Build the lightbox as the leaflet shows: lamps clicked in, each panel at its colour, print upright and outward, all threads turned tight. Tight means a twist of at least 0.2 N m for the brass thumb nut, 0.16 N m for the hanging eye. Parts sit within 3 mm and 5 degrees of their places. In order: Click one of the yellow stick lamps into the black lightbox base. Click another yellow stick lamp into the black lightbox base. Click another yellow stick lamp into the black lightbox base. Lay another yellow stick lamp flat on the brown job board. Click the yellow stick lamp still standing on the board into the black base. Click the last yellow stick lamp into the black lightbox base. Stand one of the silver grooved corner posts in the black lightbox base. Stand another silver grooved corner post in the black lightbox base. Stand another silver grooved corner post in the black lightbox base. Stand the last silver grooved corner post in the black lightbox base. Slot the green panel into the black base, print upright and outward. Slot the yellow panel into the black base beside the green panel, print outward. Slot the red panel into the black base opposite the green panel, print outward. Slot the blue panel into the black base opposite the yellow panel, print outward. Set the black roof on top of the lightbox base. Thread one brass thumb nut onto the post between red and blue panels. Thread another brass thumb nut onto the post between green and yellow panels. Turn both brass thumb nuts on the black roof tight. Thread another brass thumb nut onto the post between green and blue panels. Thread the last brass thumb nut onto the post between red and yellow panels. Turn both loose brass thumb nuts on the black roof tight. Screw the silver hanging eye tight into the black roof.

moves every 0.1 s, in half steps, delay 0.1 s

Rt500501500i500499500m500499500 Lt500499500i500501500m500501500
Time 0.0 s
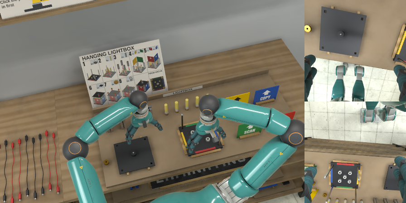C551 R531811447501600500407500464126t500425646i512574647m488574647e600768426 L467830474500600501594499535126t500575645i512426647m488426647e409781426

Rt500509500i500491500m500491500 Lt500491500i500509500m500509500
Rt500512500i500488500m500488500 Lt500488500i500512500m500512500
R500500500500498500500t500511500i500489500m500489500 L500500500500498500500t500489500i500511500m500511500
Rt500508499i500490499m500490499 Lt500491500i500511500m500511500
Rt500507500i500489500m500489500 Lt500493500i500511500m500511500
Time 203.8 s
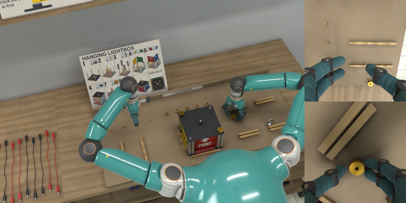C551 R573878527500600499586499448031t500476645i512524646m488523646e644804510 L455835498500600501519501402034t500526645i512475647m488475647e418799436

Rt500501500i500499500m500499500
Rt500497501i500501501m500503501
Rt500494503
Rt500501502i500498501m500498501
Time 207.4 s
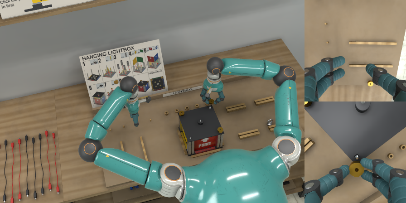C551 R544839522500600500407500537017t500483645i512517646m488517647e617797516 L455835498500600501519501402034t500526645i512475647m488475647e418799436

Rt500506498m500494498
Rt500505498i500496498m500495498
Rt500504498i500498499m500496498
R498506496501500498500t500503499
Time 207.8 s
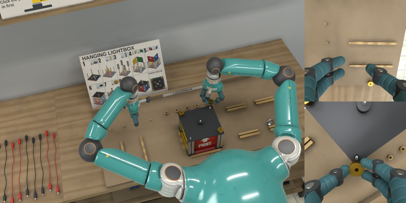C551 R544839522500600500407500537017t500483645i512517646m488517646e617797516 L455835498500600501519501402034t500526645i512475647m488475647e418799436

R495512492t500504499
R495516492t500507498i500496499m500495498
R499516495t500508497m500494498
R499516497i500495498
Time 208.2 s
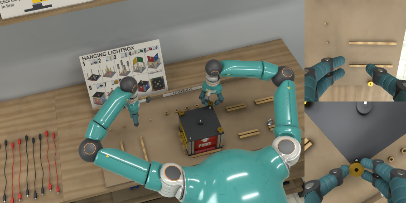C551 R543842520501600501407500537017t500483645i512517646m488517646e616798517 L455835498500600501519501402034t500526645i512475647m488475647e418799436

R500516500t500507498i500495499
R500516500t500506498
R500514500
R500508500
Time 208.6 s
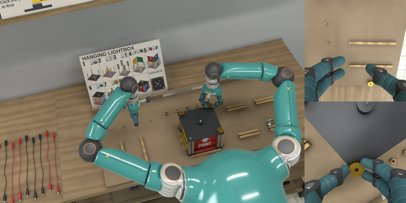C551 R543845520500600501407500537017t500483645i512517646m488517646e617800517 L455835498500600501519501402034t500526645i512475647m488475647e418799436

Rt500505498i500496499m500495499
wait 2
L486512492500484500500t500505500i500495500m500495500
L472524481500466500500
Rt500504499 L457538467500450500500m500496500
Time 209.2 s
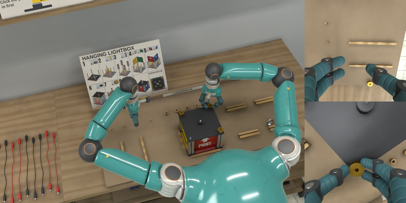C551 R543845520500600501407500537017t500483645i512517646m488517646e617800517 L454837497500600501527501404038t500528645i512473647m488473647e417799433

L447548459500436500500
L442554453500428500500
Ri500497499m500496499 L441554455500428500500
L439554454500426500500
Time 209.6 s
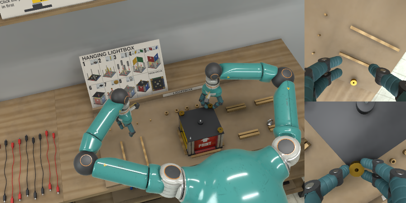C551 R543845520500600501407500537017t500483645i512517646m488517646e617800517 L442847488500600501568501427044t500531645i512470647m488470647e415800417

L439554454500426500500
L440554452500426500500
L441554455500428500500
L442552456500430500500
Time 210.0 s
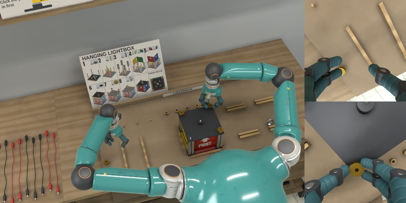C551 R543845520500600501407500537017t500483645i512517646m488517646e617800517 L429859478500600501597500474044t500531645i512470647m488470647e416798403

Rt500504499 L447548459500434500500e509496458
L457538467500448500500
L470524480502464501500
L484514488
